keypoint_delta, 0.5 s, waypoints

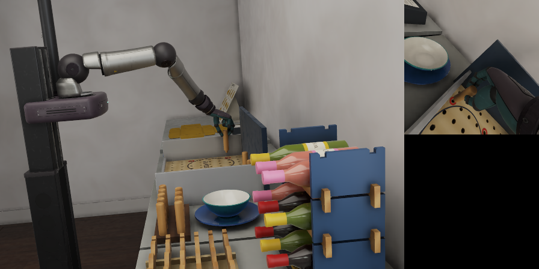R 78 402 2043, 10 99 3, 95 -10 31, 18, tips 16 31 124, 24 64 125, 7 64 125, -10 43 56, -22 42 51. Base. Camera 556, -2 19 98, 100 8 0

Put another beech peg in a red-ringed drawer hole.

R500520499515499505487502496t501513496i499494498m500494498r500500500l500500500 B500500500
